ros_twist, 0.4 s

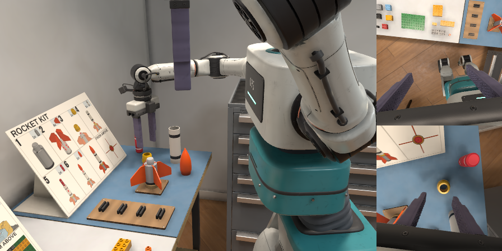R 458 -421 93, 0 1 -100, -57 -82 0, 62. L 301 168 472, 0 0 -100, 0 -100 0, 128. Base. Camera 292 736 590, 0 -93 -35, -100 1 -3

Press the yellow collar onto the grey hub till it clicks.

right_twist: {linear: {x: 0.009, y: -0.037, z: -0.054}, angular: {x: -0.01, y: -0.01, z: 0.13}}
right_gripper: {position: 0.062}
left_twist: {linear: {x: 0.000, y: 0.000, z: 0.000}, angular: {x: 0.00, y: 0.00, z: 0.00}}
left_gripper: {position: 0.128}
cmd_vel: {linear: {x: 0.000, y: 0.000}, angular: {z: 0.000}}
